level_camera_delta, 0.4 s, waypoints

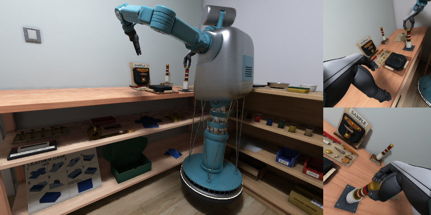R 225 -45 1353, 0 100 0, -38 0 93, 29, tips 15 23 125, 24 65 126, 7 67 126. L -145 -105 976, 34 94 5, 13 0 -99, 81, tips 15 1 124, 21 -95 126, 5 -95 125. Base. Camera 996, 1 24 97, 100 -5 0

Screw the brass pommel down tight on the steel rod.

R500500500500500500481t502529491i498487495m499488494 L500500500500500500499t500500500i500499500 B500500500
